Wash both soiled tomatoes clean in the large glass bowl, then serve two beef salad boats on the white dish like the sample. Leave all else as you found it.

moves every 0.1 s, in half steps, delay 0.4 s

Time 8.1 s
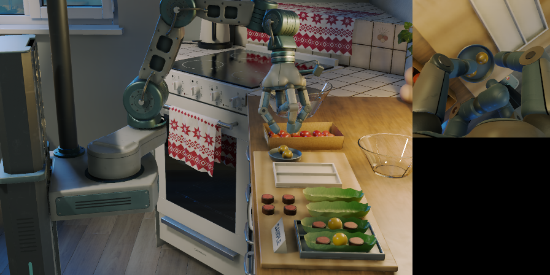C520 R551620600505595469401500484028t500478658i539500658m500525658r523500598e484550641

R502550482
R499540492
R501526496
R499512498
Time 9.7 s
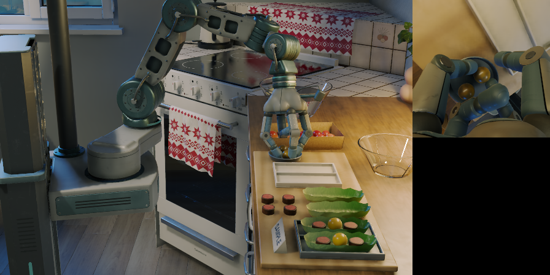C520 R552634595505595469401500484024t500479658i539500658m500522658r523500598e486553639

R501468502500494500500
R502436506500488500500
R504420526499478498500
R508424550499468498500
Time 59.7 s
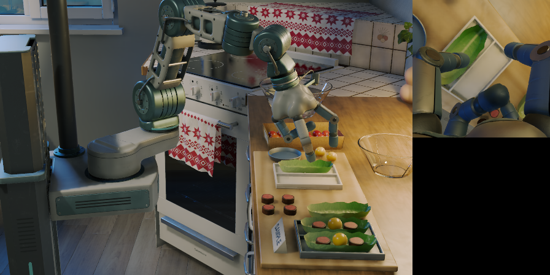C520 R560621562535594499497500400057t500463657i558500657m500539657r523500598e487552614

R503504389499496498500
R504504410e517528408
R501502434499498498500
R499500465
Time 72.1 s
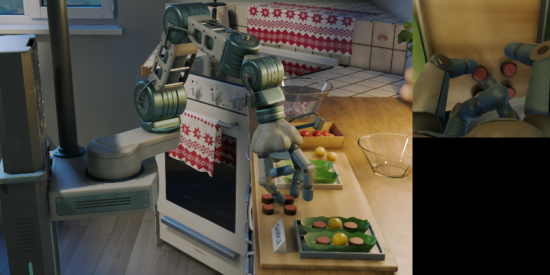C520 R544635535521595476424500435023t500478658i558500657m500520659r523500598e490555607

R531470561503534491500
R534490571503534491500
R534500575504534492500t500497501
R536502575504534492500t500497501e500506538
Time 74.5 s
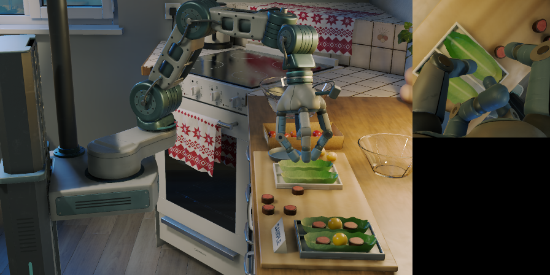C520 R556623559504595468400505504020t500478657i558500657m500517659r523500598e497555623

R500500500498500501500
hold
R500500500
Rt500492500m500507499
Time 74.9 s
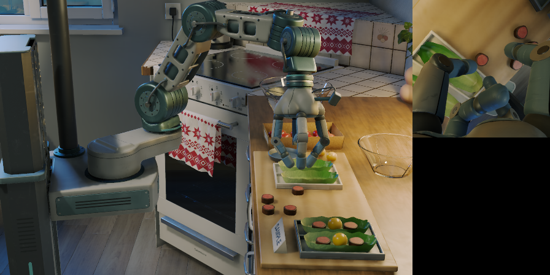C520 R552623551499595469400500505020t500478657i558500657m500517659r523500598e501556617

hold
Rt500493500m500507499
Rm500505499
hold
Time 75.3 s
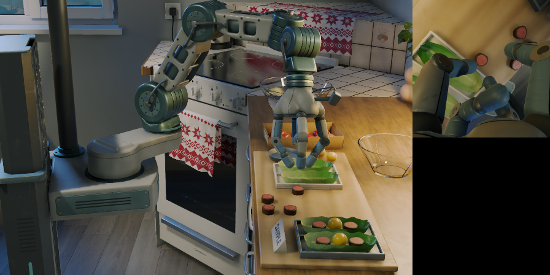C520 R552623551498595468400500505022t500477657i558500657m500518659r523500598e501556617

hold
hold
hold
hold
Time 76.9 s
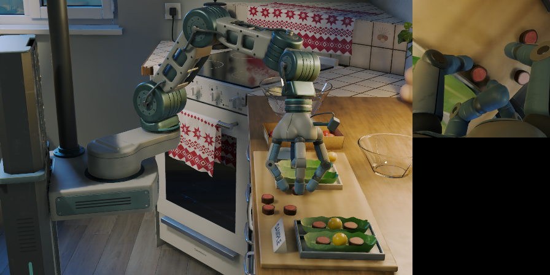C520 R551636546498595468400500505037t500470657i558500657m500526657r523500598e502558613

hold
Rt500505500
Rt500506499m500497500
Rm500497500
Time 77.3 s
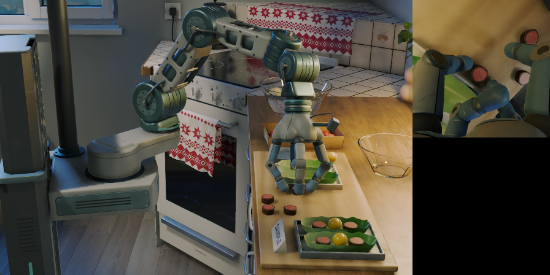C520 R551636546498595468400500505037t500470658i558500657m500526657r523500598e501558614

Rt500503500
Rm500497500
hold
Rm500497500
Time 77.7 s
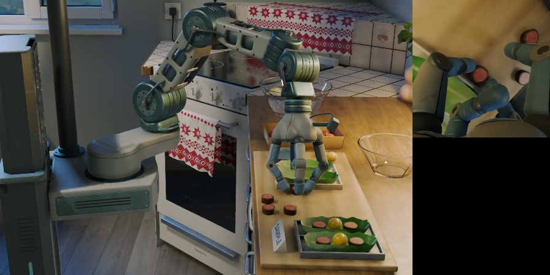C520 R551636546498595468400500505028t500476658i558500657m500523657r523500598e501558614

Rt500501499m500497500
Rt500502499
Rm500497500
hold
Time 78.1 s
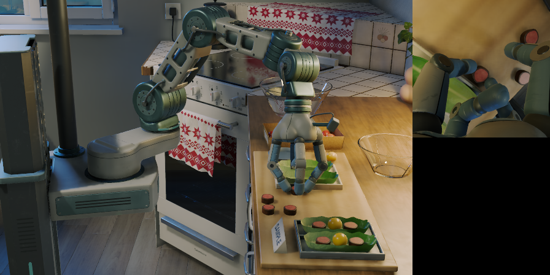C520 R551636546498595468400500505025t500477658i558500657m500521658r523500598e501558614

R500496500t500503498m500497500
R501474502
R504448507501498497500
R514440529499496492500
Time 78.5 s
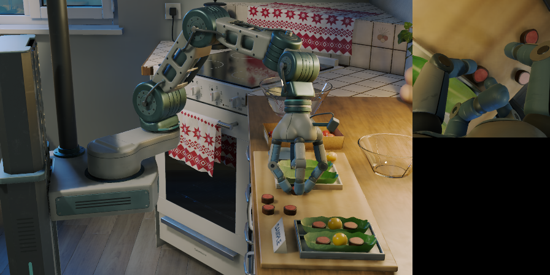C520 R551636546498595468400500505023t500478658i558500657m500520659r523500598e501558614

R523446556500496487500
R531470578499496485500e470492548
R536492587499496485500
R536504589499494485500
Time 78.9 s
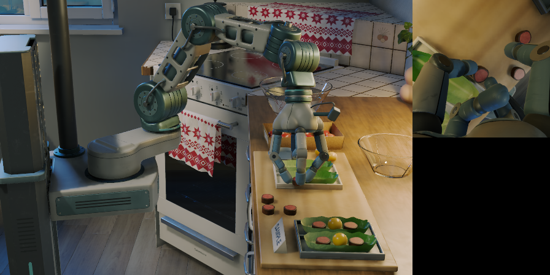C520 R552629547500595468400502504022t500479656i558500657m500520660r523500598e501557614

R537504585500494487500
R529502568501496489500
R522502552502498493500
R511502528501498496500
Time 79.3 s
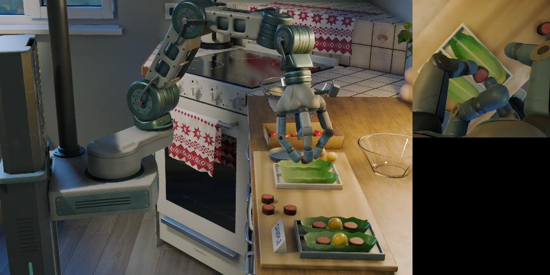C520 R560624567513594468401513500022t500479656i558500657m500520659r523500598e493554626

hold
hold
hold
hold
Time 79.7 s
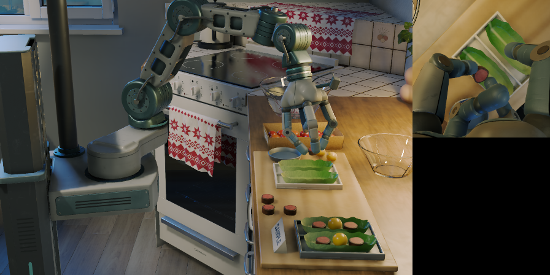C520 R564624578518593469402519499022t500479656i558500657m500520659r523500598e490554631

R508520487
R514538478
R513544481
R504534492
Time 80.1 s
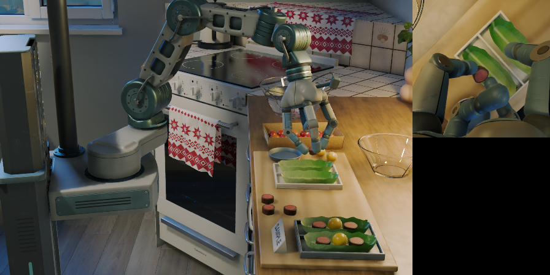C520 R565624578519593469402519498022t500479656i558500657m500520659r523500598e490554631

R500518500
hold
Rt500498502
hold
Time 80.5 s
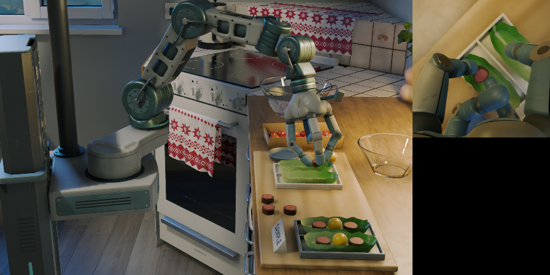C520 R567631575518593469402519498022t500479656i558500657m500520659r523500598e493556629

Rt500495503m500501500
Rt500495502m500503500
Rt500495500m500503500
Rt500500499m500503500
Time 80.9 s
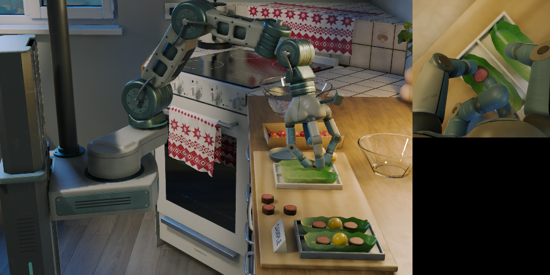C520 R567633575519593469402519498023t500477658i558500657m500519659r523500598e493556629

Rt500503498m500503500
Rt500504498m500503500
Rt500502499m500504500
Rm500505501
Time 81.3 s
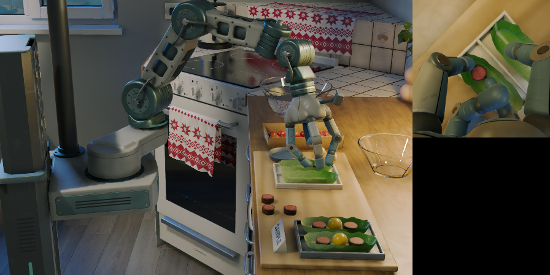C520 R567633575519593469402519498028t500473659i558500657m500520658r523500598e493556629

Rm500506502
Rm500507502
Rm500507502
Rm500507502
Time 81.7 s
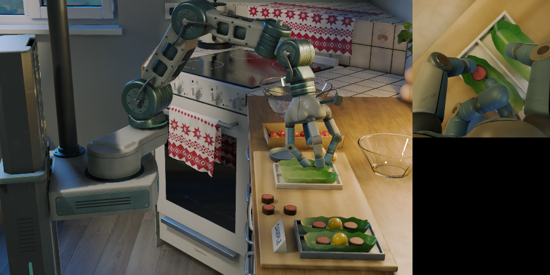C520 R567633575519593469402519498028t500476657i558500657m500522658r523500598e493556629

hold
Rm500504501
Rm500502501
Rm500502502
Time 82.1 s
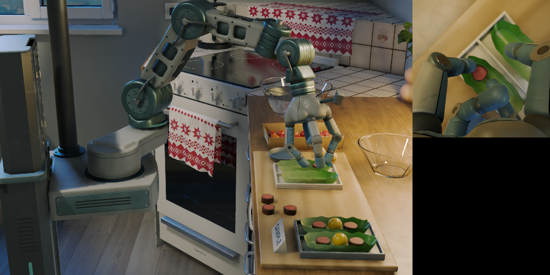C520 R567632575519593469402519498031t500476657i558500657m500526659r523500598e493556629

R497482497
R496454495501498502500m500502502
R479444475499490504500m500501500
R454454450499480509500m500500498
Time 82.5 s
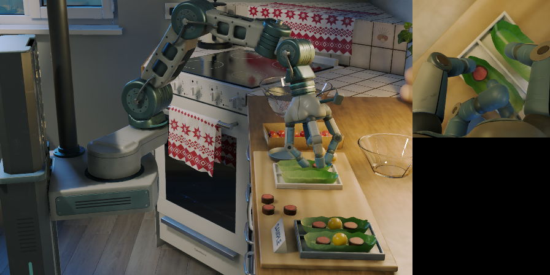C520 R567632575519593469402519498031t500476657i558500657m500526659r523500598e493556629

R435474433497476511500m500501498
R429492427497474511500m500501498
R427500427497474511500
R426502426497476511500
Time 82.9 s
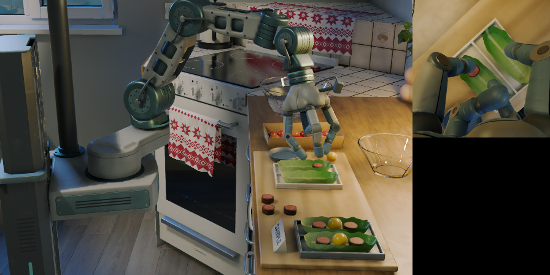C520 R562623570518594469402516491033t500476657i558500657m500528660r523500598e490553627

R428502425497476511500m500500499
R432504428499476511500e488504470
R440504440499482509500
R452502453498488507500
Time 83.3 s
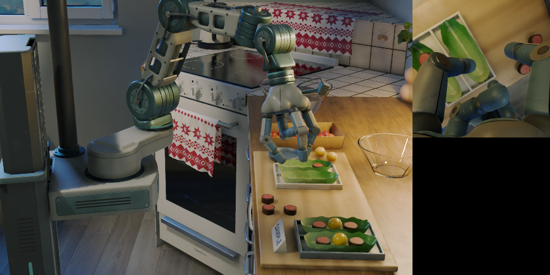C520 R546622554516594471404507472034t500476657i558500657m500528658r523500598e485550623

R471500472499494504500
hold
hold
hold
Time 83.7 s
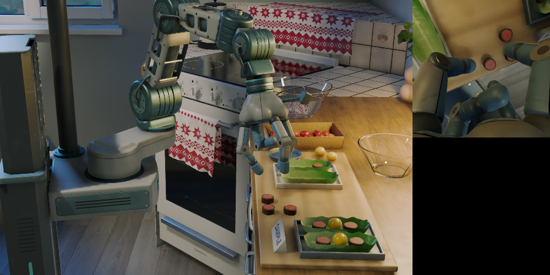C520 R533623541514595472409501458033t500476657i558500657m500528657r523500598e483551617

R506520492
R509540482
R508550480
R506548485
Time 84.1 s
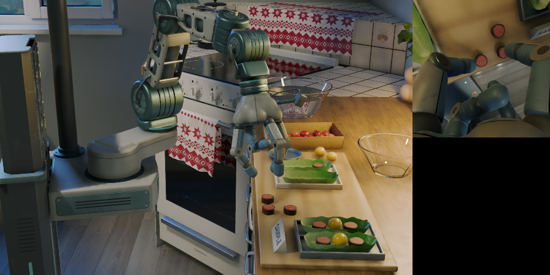C520 R532623540513595472409500458033t500476657i558500657m500528657r523500598e483551617

R504538492
R501528497
R500516500
hold
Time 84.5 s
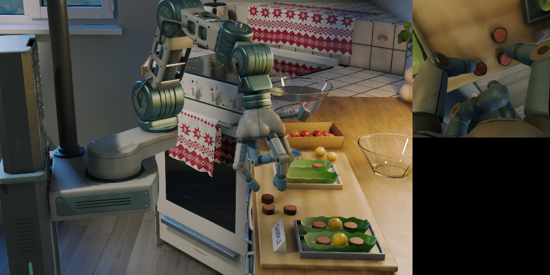C520 R534632536513595472409500458033t500476657i558500657m500528657r523500598e486553612

hold
hold
Rt500504501m500497500
hold
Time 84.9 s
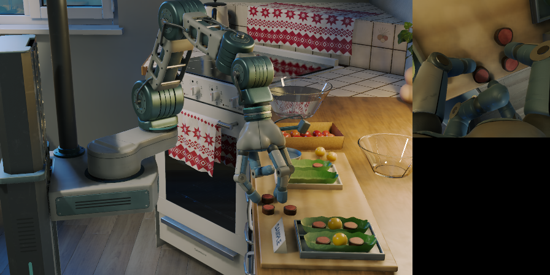C520 R534636536513595472409500458033t500476657i558500657m500528657r523500598e486554611

Rt500505500
Rt500506499m500497500
Rt500505499m500497500
Rt500503499
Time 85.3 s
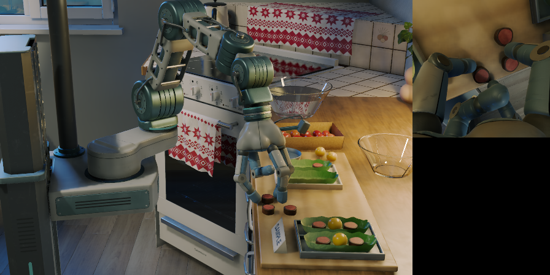C520 R534636536513595472409500458029t500478658i558500657m500526657r523500598e486554611

Rm500497500
Rm500497500
Rt500501499
Rt500500499
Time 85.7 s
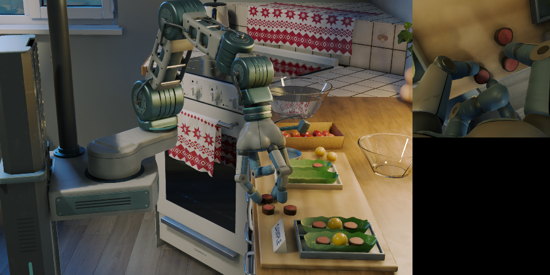C520 R534636536513595472409500458024t500482658i558500657m500525658r523500598e486554611

hold
Rt500500501
R500496500
R503472501
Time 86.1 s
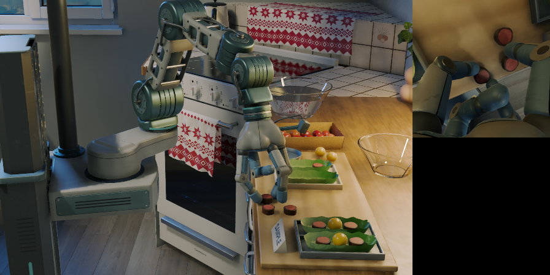C520 R534636536513595472409500458023t500482657i558500657m500525659r523500598e486554611

R504444507499504503500t500501499
R517438532498514507500t500502498m500498500
R532448559499522509500
R546470580497524511500t500503498
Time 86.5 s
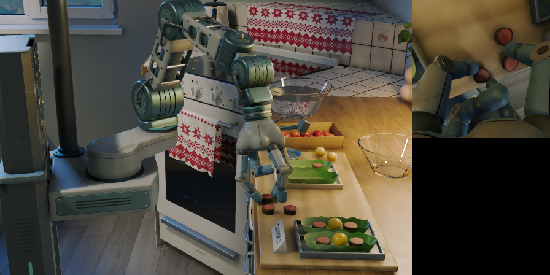C520 R534634536513595472409500458024t500481658i558500657m500524658r523500598e486553612

R551492590498524513500m500497500
R553504596498526513500t500502499
R553506594498526513500
R550506593497526511500
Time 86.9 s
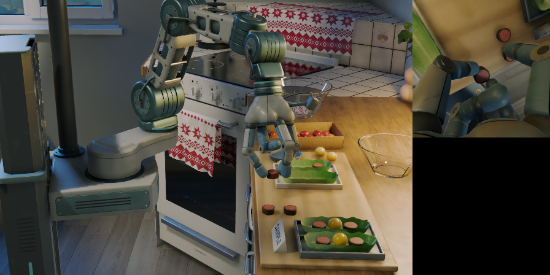C520 R538623544506595470405496468023t500482657i558500657m500524659r523500598e488552616

R548506587497524511500
R539506573499518509500
R529506554500512506500
R514502529499506504500
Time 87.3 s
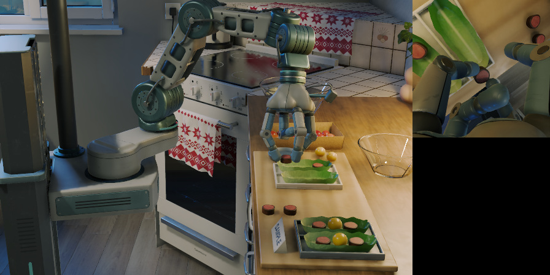C520 R550623566490594468402486489022t500483656i558500657m500524660r523500598e502555624

hold
hold
hold
R492522488
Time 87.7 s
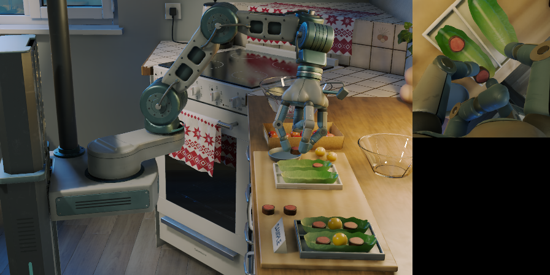C520 R556624578483593468402482498022t500483656i558500657m500524660r523500598e512558626

R485540480
R487542485500498500500
R494534494
R499520498
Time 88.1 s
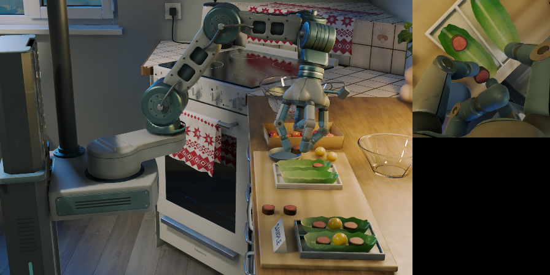C520 R556626577482593468402481498022t500483656i558500657m500524660r523500598e512559626

R500506500
hold
hold
Rt500496499m500503499
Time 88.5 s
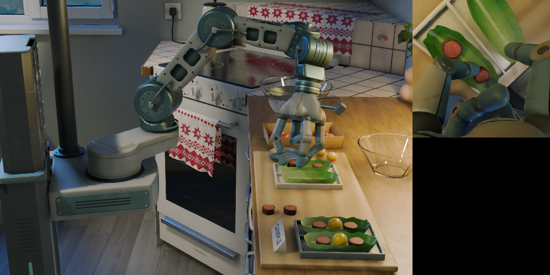C520 R554633575482593468402481498022t500483656i558500657m500524660r523500598e509561627

Rm500503500
Rt500496499
Rt500494501m500503500
hold
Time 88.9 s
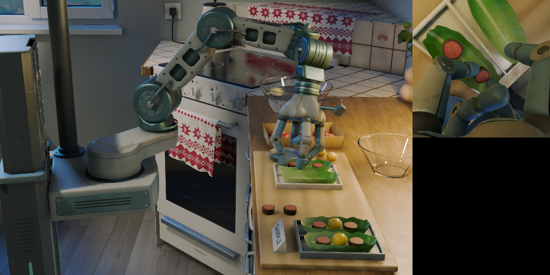C520 R554633575483593468402481498022t500483656i558500657m500524660r523500598e509561627

Rt500496502
Rm500500499
hold
Rt500498501m500499499
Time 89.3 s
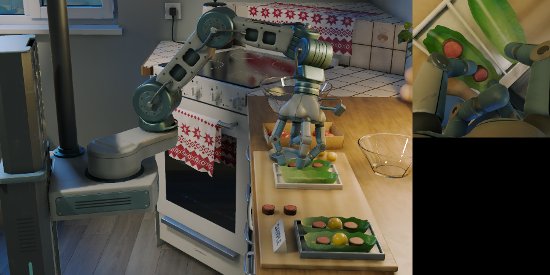C520 R554633575483593468402481497033t500476656i558500657m500528659r523500598e509561627

Rm500499499
Rt500497501m500499499
Rt500497501
Rt500497501
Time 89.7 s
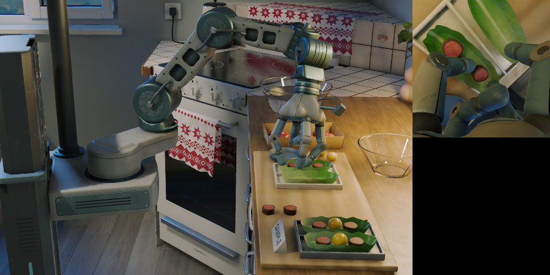C520 R554633575483593468402481497034t500475657i558500657m500527659r523500598e509561627

R499496498t500497501
R498472494502496499500
R495446485501492497500t500499500
R487446454502480493500t500502499
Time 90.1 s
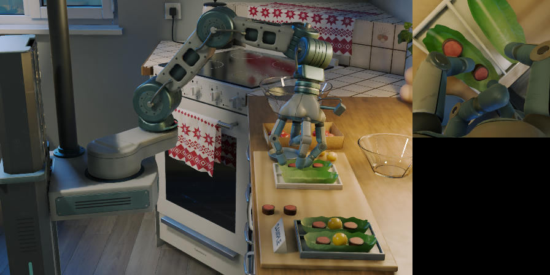C520 R554633575483593468402481498034t500474658i558500657m500526658r523500598e509561627

R478462423501470491500
R472482404503466491500
R470496398503464489500t500501500
R471502396502462487500
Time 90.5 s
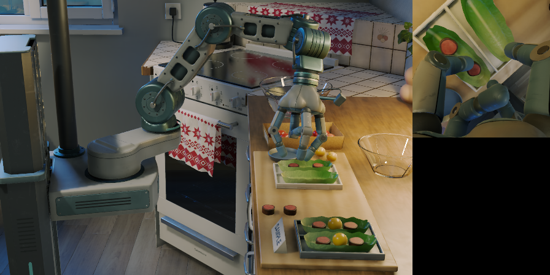C520 R553625573486594468402483492036t500471658i558500657m500526658r523500598e508558626

R470502398502462487500
R472502398502464487500
R473502400502466487500
R476502417503474491500
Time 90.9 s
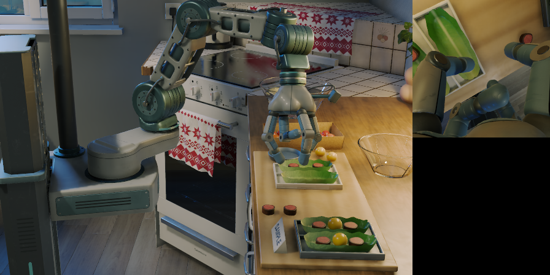C520 R548622552501595468406490468034t500473657i558500657m500526658r523500598e497554620

R481502437502482493500
R490502465
hold
hold
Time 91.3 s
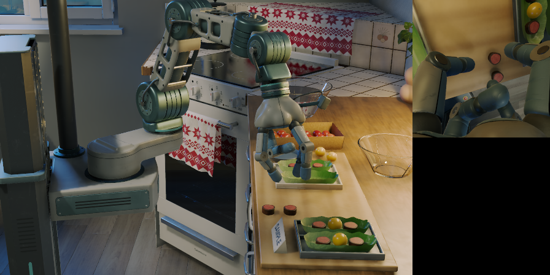C520 R542623530517595473418498443034t500473658i558500657m500526658r523500598e491554607

hold
R506518492
R511538484
R513548483500498500500
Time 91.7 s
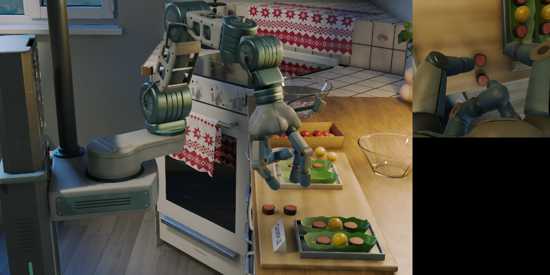C520 R541623525520594474420500440034t500473658i558500657m500526658r523500598e490554603

R510548486
R506538492
R503530497
hold
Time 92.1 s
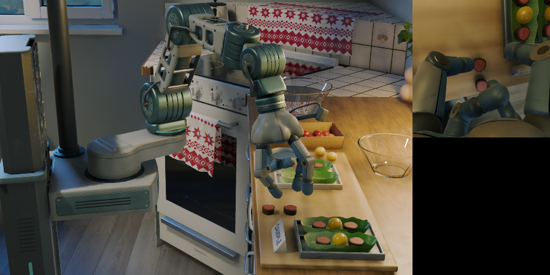C520 R543630523519595474420500440034t500473658i558500657m500526658r523500598e492556600

R500504500
hold
hold
Rt500505500m500497500
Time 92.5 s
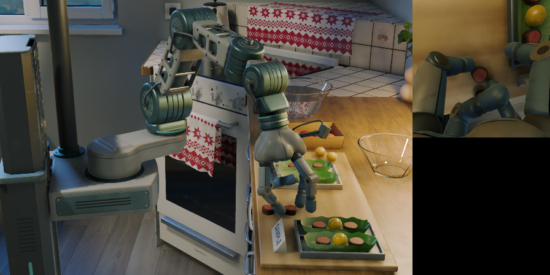C520 R544636522520594474420500439034t500473658i558500657m500526658r523500598e494558598

hold
Rt500506500
Rm500497500
Rm500497500
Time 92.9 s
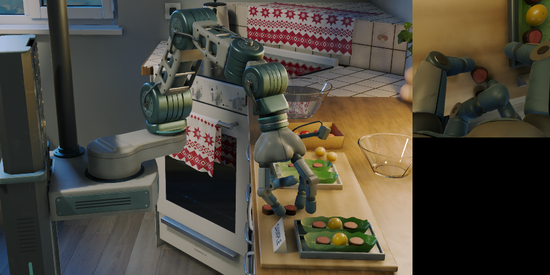C520 R544636522520594474420500439034t500473658i558500657m500526658r523500598e494558598

hold
Rt500501499m500497500
Rt500502499
Rt500503498m500497500
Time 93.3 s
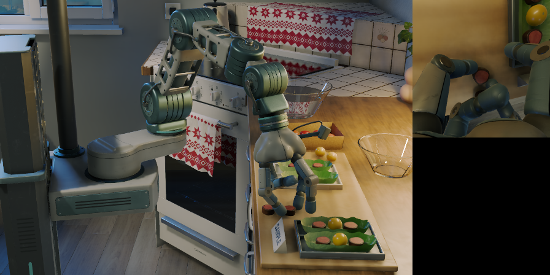C520 R544636522520594474420500439025t500479658i558500657m500524658r523500598e494558598

Rm500497500
Rt500503499
Rm500497500
R500496500500502500500
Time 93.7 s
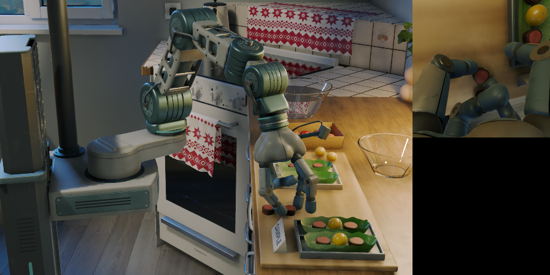C520 R544636522520594474420500439024t500480657i558500657m500522658r523500598e493558598

R501472502499504498500
R505444509501508497500
R517436530503520495500t500498501
R530448551503530491500t500497501
